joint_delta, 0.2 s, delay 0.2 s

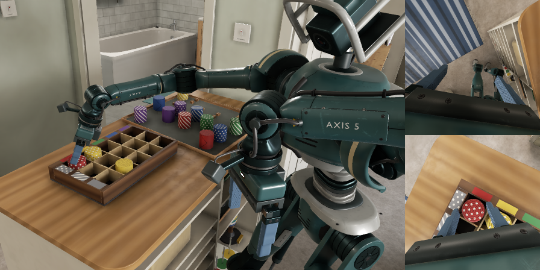R joints 78 37 -79 57 -111 67 29, 674 -334 82, 39 -6 -92, -14 -99 0, 62. L joints -28 128 38 119 121 -78 47, 370 259 252, 0 0 -100, 0 -100 0, 110. Torso joints 427. Base. Camera 609 661 659, -30 -84 -46, -95 31 6

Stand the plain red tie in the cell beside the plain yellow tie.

R508656521729547556455510 B500500500
